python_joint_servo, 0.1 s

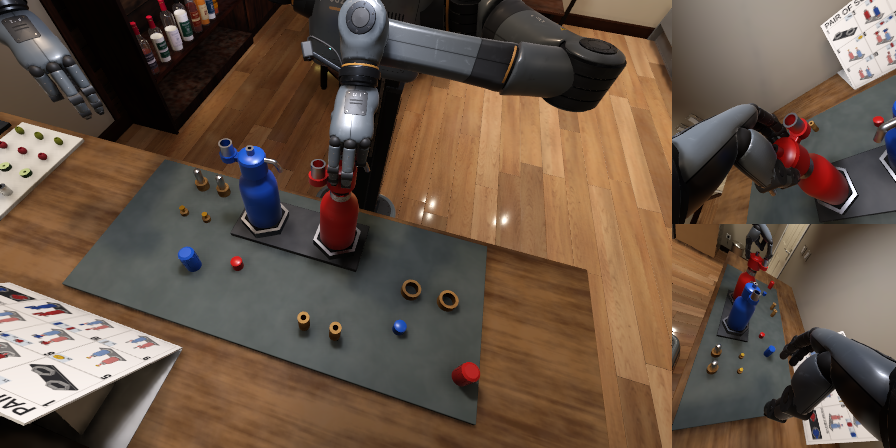R joints 93 102 -83 89 137 -75 -54, 532 -430 307, 0 0 -100, 51 86 0, 68, tips 17 4 123, 27 89 125, 6 89 124, -13 40 67. L joints 81 59 -67 135 54 -99 101, 507 55 265, 10 2 -99, -97 -21 -11, 44, tips 17 -16 123, 26 -76 125, 6 -77 125, -14 -43 57. Torso joints 720. Base. Camera 910 147 704, -54 -13 -83, -28 96 4
right.servo_j([1.622, 1.786, -1.449, 1.558, 2.392, -1.316, -0.948])
right.gripper.move(0.068)
right.move_thumb(0.017, 0.004, 0.123)
right.move_index(0.027, 0.089, 0.125)
right.move_middle(0.006, 0.089, 0.124)
right.move_ring(-0.013, 0.040, 0.067)
left.servo_j([1.408, 1.030, -1.170, 2.358, 0.942, -1.736, 1.768])
left.gripper.move(0.044)
left.move_thumb(0.017, -0.016, 0.123)
left.move_index(0.026, -0.076, 0.125)
left.move_middle(0.006, -0.077, 0.125)
left.move_ring(-0.014, -0.043, 0.057)
torso.move(0.720)
base.move(0.000, 0.000, 0.000)

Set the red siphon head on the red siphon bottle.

right.move_thumb(0.017, 0.005, 0.123)
left.servo_j([1.395, 1.028, -1.200, 2.378, 0.883, -1.739, 1.792])
left.gripper.move(0.029)
left.move_thumb(0.020, -0.046, 0.115)
left.move_index(0.025, -0.060, 0.122)
left.move_middle(0.006, -0.061, 0.120)
left.move_ring(-0.013, -0.042, 0.058)
